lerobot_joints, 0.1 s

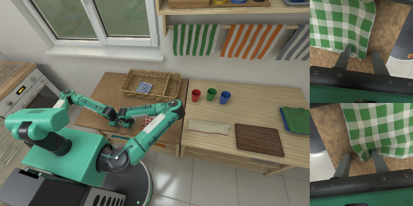R joints 89 33 -111 128 71 -74 7, 407 -97 15, 7 1 -100, 100 4 8, 48. L joints 76 22 -97 123 68 -88 14, 398 13 15, 8 -1 -100, -100 -3 -8, 47. Torso joints 541. Base. Camera -34 -526 1038, 55 23 -80, 25 -96 -11
{"right_j1.pos": 89.5, "right_j2.pos": 32.9, "right_j3.pos": -110.9, "right_j4.pos": 128.5, "right_j5.pos": 71.4, "right_j6.pos": -74.1, "right_j7.pos": 6.8, "right_grip.pos": 43, "left_j1.pos": 75.9, "left_j2.pos": 21.7, "left_j3.pos": -96.6, "left_j4.pos": 122.6, "left_j5.pos": 68.0, "left_j6.pos": -88.0, "left_j7.pos": 14.0, "left_grip.pos": 43, "t1.pos": 541.4, "forward.pos": 0.0, "left.pos": 0.0, "turn_left.pos": 0.0}

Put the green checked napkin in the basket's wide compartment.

{"right_j1.pos": 89.4, "right_j2.pos": 32.9, "right_j3.pos": -110.9, "right_j4.pos": 128.4, "right_j5.pos": 71.2, "right_j6.pos": -74.1, "right_j7.pos": 6.8, "right_grip.pos": 37, "left_j1.pos": 75.8, "left_j2.pos": 21.7, "left_j3.pos": -96.6, "left_j4.pos": 122.4, "left_j5.pos": 67.9, "left_j6.pos": -87.8, "left_j7.pos": 13.8, "left_grip.pos": 37, "t1.pos": 541.1, "forward.pos": 0.0, "left.pos": -0.1, "turn_left.pos": 0.0}
